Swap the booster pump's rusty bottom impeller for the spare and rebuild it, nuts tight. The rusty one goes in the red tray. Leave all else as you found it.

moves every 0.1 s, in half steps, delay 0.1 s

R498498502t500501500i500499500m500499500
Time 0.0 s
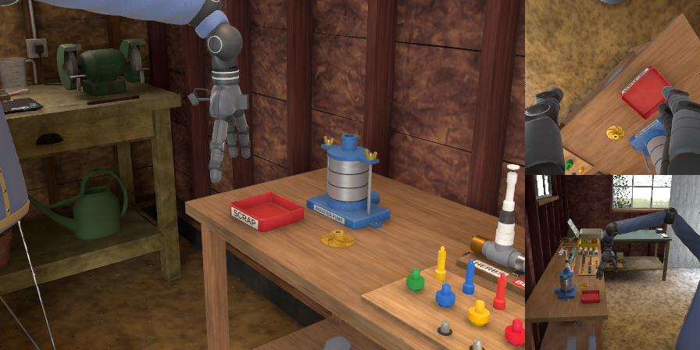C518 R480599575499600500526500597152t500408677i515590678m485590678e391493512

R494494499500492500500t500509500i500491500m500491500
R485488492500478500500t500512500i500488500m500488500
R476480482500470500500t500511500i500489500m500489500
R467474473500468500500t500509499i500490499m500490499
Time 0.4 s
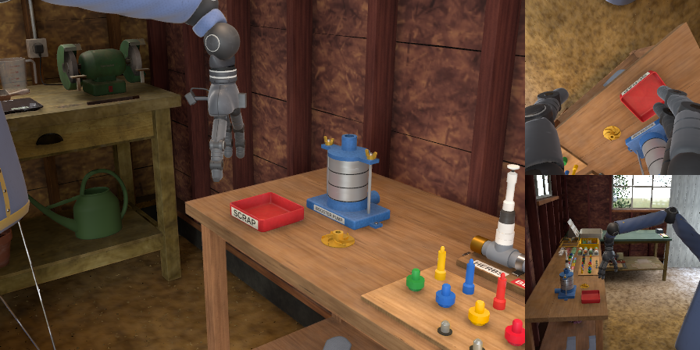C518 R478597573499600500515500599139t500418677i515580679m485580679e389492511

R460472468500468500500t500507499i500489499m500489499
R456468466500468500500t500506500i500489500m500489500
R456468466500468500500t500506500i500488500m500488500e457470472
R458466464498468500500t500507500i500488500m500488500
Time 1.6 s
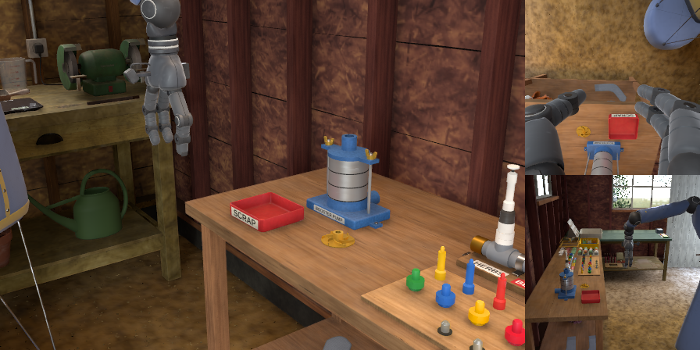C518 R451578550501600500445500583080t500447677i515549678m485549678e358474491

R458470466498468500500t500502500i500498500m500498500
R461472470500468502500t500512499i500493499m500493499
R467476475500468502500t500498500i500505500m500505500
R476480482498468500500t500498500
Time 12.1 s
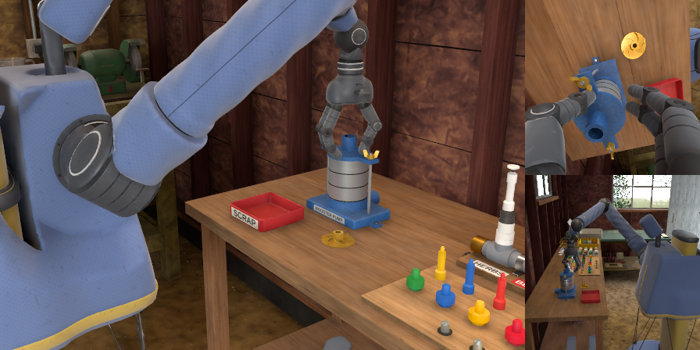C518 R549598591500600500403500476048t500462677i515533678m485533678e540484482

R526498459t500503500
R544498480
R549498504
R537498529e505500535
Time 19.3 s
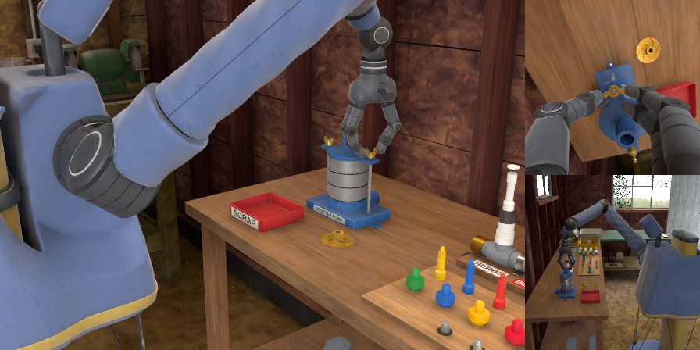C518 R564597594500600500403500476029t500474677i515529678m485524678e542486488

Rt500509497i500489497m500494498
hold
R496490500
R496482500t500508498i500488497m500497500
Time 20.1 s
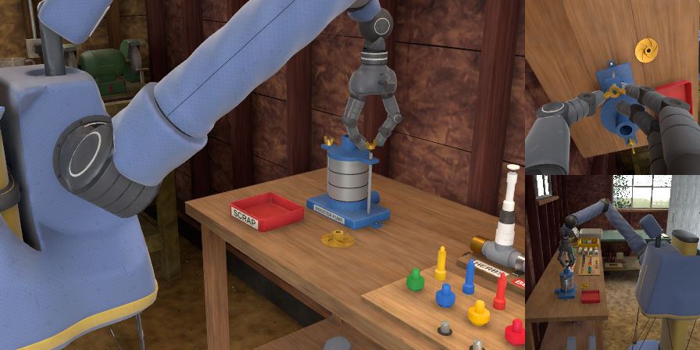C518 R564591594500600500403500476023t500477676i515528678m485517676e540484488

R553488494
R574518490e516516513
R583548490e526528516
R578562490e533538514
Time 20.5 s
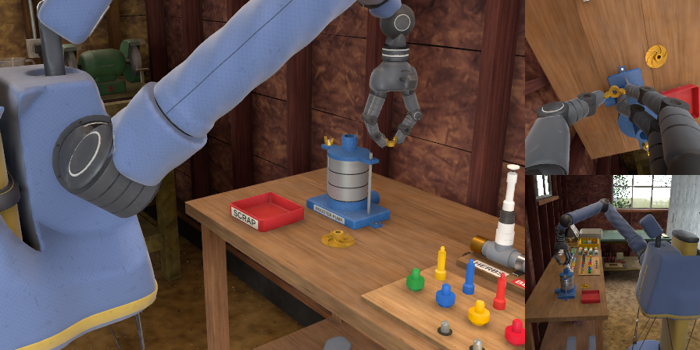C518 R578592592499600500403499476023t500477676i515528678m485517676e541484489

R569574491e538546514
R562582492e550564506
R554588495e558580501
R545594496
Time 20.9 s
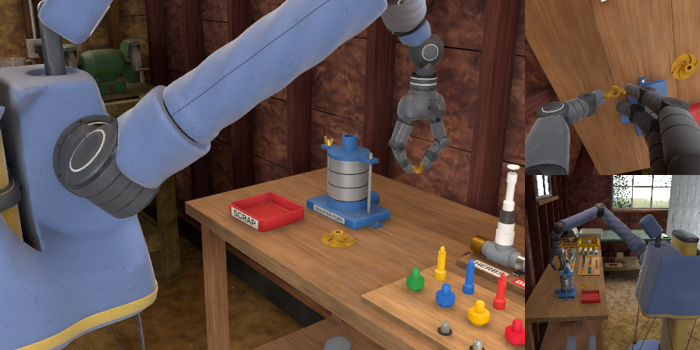C518 R594612590499600500403499476023t500477676i515528678m485517676e552498492

R533598495e549580502
R520598498e549586497
R512586498
R504566500
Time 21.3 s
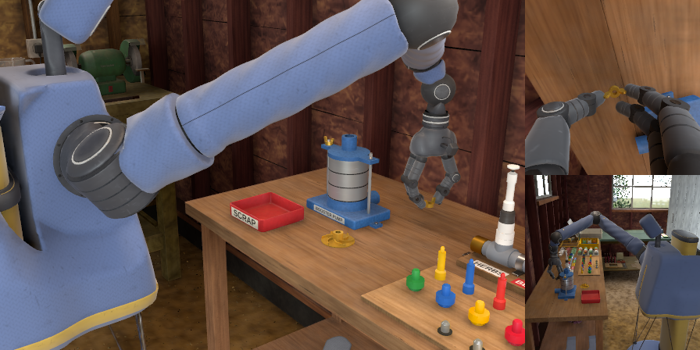C518 R601633589499600499403499476023t500477676i515528678m485517676e561514492

R497540501
R496522500
R497508501t500508498i500487497m500499500
hold
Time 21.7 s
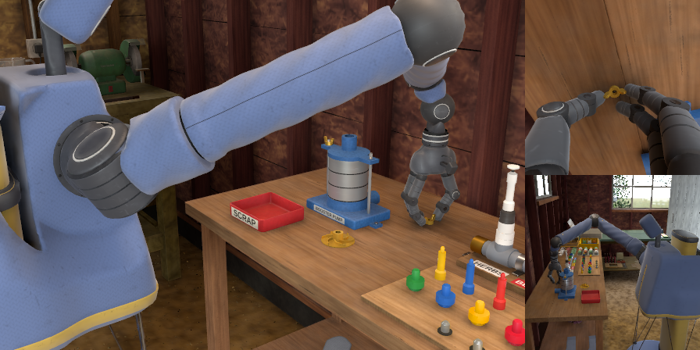C518 R601640589500600500403500476023t500477676i515528678m485516676e563518492

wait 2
Rt500506498i500490498
R498494499t500502499i500496499
Rt500499500i500501500m500501500
R497492501t500498500i500502500m500503500
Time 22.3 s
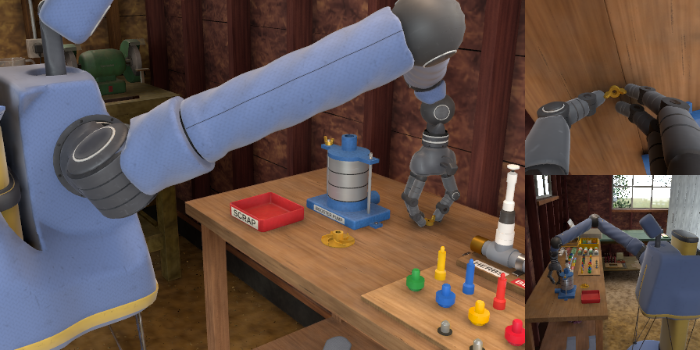C518 R601640589500600500403500476023t500477676i515528679m485516676e563518492

Rt500497500i500503500m500504500
R497490501t500496500i500504499m500505500
R498472499t500490500i500508499m500513501
R496446500i500506499m500513502
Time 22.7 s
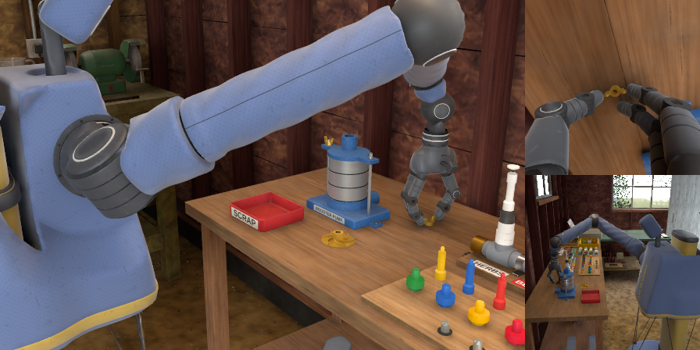C518 R601639590500600500403500476030t500473676i515532679m485519676e563517492

R493422501t500494500i500502500m500511502e481464498
R489408504i500498500m500506501
R483400510
R474402515m500502500
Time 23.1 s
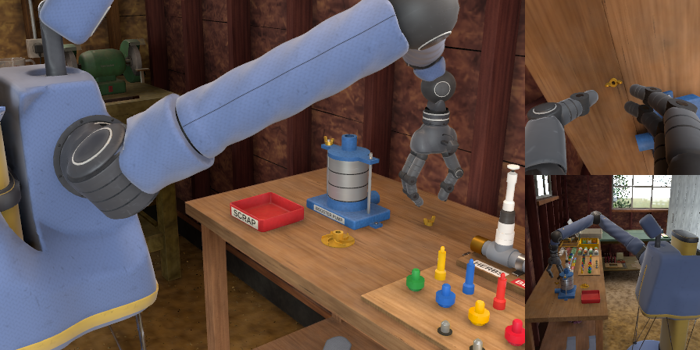C518 R599621590500600500403500476046t500465676i515535678m485532678e557507491

R465406520i500499500e473454512
R457410523e472454519
R449416528e474458519
R441422531e463448525
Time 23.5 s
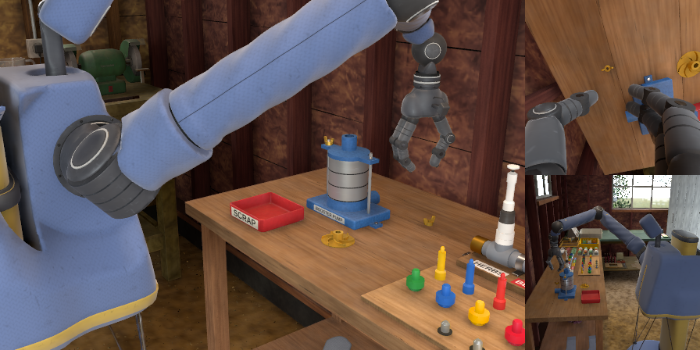C518 R592601595500600500403500476046t500465676i515534678m485534678e551496493

R434428537e454438530
R429434539e461450529
R425442542e473466528
R423452543e474472530
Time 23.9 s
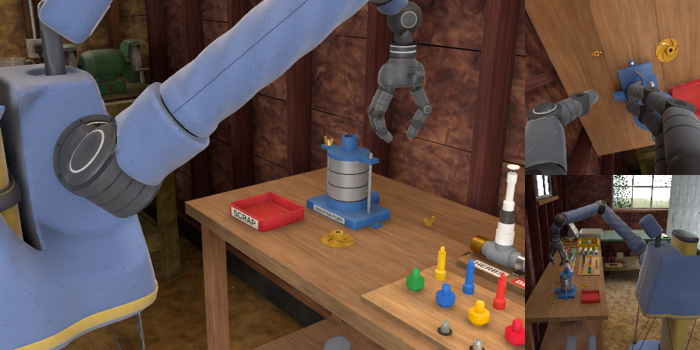C518 R580588601500600500403500476046t500465676i515534678m485534678e543486497

R419458546e460458533
R415466546e459460535
R411474549e475476533
R411486549e488492534
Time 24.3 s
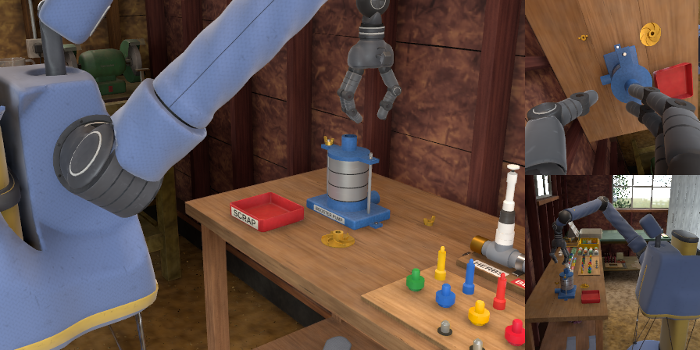C518 R563579611501600500403500476046t500465676i515534678m485534678e534477504

R413500550e495500537
R417514547e501506538
R425534542
R437550534
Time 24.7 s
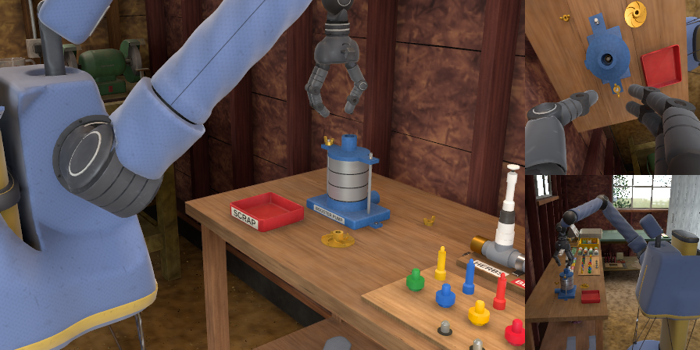C518 R542580623501600500403501476046t500465676i515534678m485534678e532476514

R461552520
R482542507
R493522501
hold
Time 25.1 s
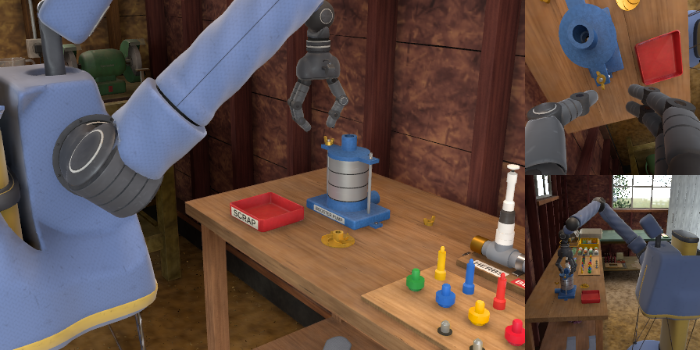C518 R535591627500600500403500476046t500465676i515534678m485534678e536481518

R497498501
hold
hold
hold
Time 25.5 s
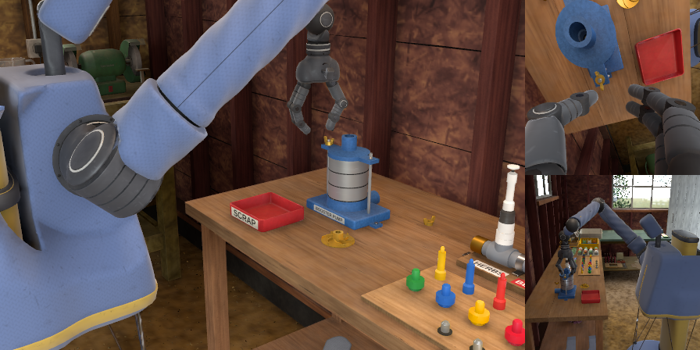C518 R535591627500600500403500476046t500465676i515534678m485534678e536481518

R496510500
R495522502
R497528501e510514507
R497526501e508512506
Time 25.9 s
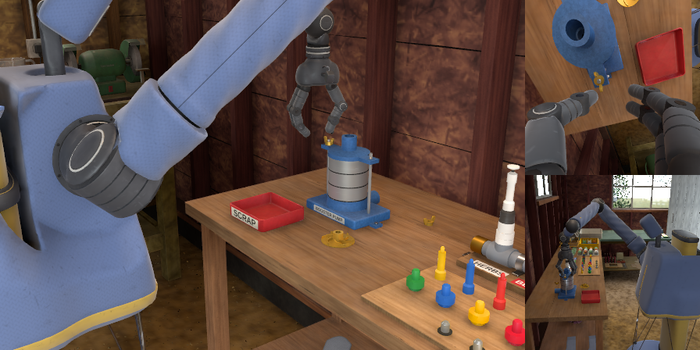C518 R535595627500600500403500476046t500465676i515534678m485534678e538483519

R496516500
hold
hold
hold
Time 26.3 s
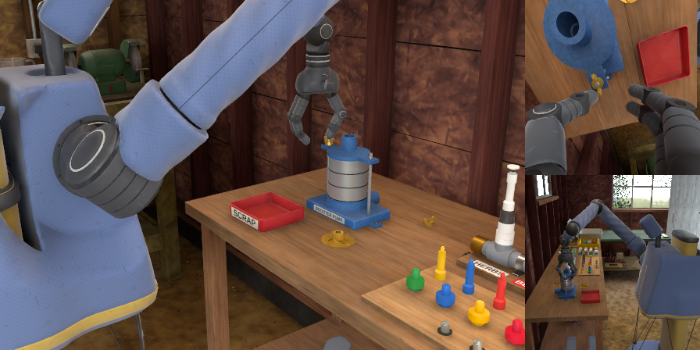C518 R535598627500600500403500476046t500465676i515534678m485534678e538484519

R488498502
R478498501
R468498493
R464496482
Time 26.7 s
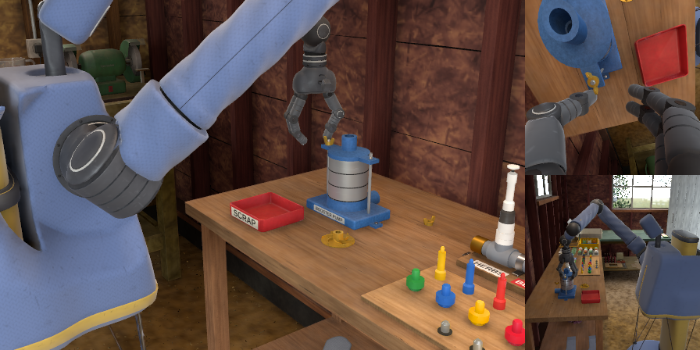C518 R532598627500600500403500476048t500463677i515534678m485534678e538484519

R471496466
R486498452t500503500
R512498453e509500454
R535496465
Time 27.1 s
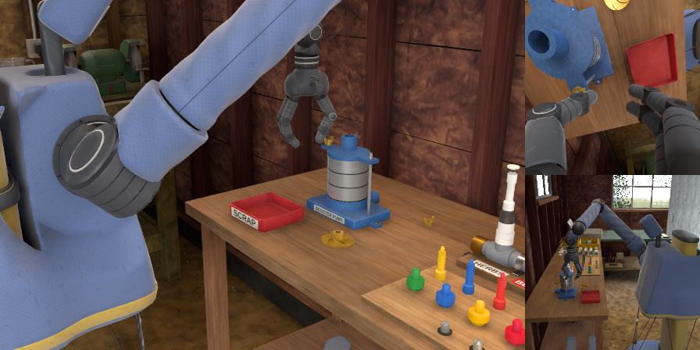C518 R529598618500600500403500476045t500466676i515534678m485534678e539483511

R548496490
R548500516t500498500
R530500541t500496500
R508498553t500495501
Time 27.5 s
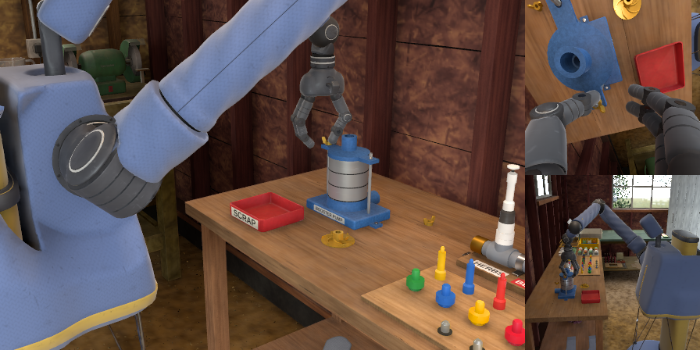C518 R538598620499600500403499476044t500468676i515534678m485534678e540485512

R479496550t500495501
R455496533e489496535
R445496507e492494509
R447496482t500502499e500496485
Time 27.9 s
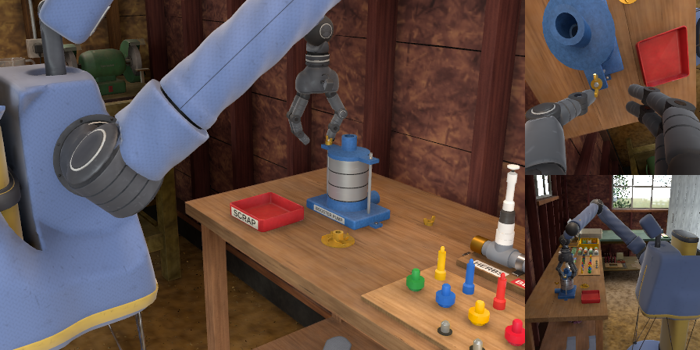C518 R532597627500600500403500476051t500460677i515534678m485534678e538483519

R468496458t500504499
R492496449
R520498454t500504499
R539498471t500502500
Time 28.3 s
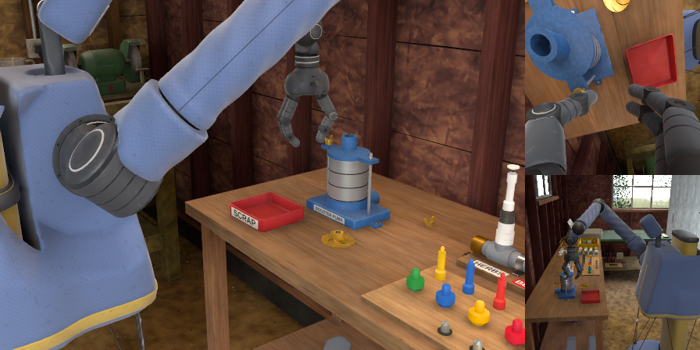C518 R529597619500600500403501476047t500465676i515534678m485534678e539483513

R548498499
R546498524e499504522
R525498543t500496501
R499498554
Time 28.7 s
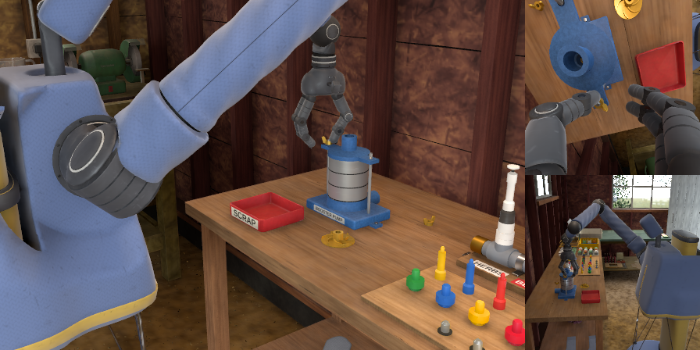C518 R538597619499600500403499476043t500468676i515534678m485534678e540484511

R471496546t500496501
R451496529t500498501
R445496500
R450498474t500502500e501496478
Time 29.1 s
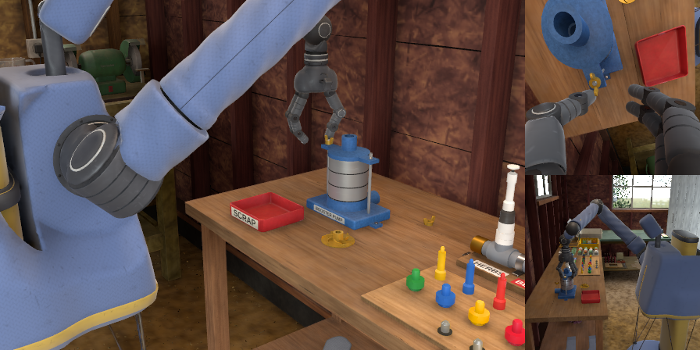C518 R531597627500600500403500476050t500461678i515534678m485534678e538484519

R472498453t500503499
R499496447t500504499
R526496459t500504499
R544498478
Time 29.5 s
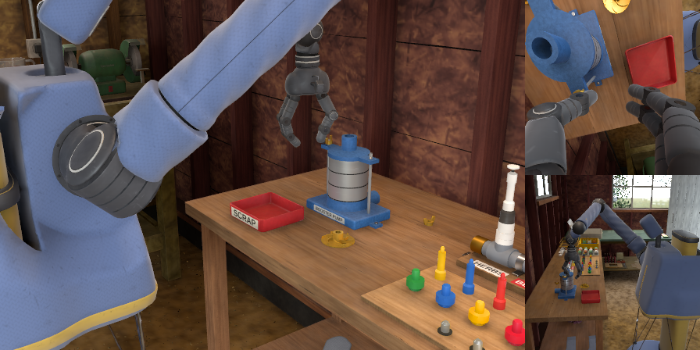C518 R530597617500600500403500476045t500466676i515534678m485534678e540484510

R548500505
R542498529e502504527
R519498547t500496501e494500545
R492496553t500495501e491500551
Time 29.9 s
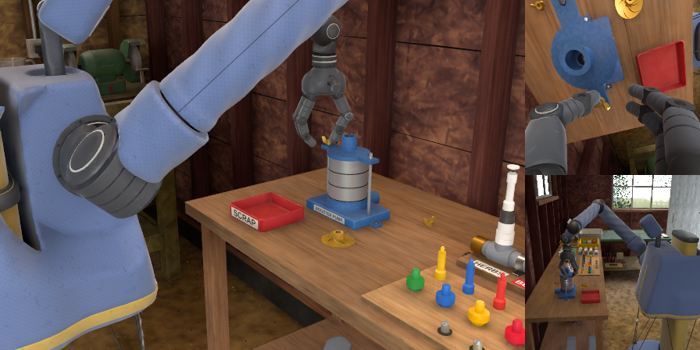C518 R539597620499600500403499476043t500468676i515534678m485534678e540485511

R467496542t500496501
R447496523t500498500
R444496493
R455496468t500502499
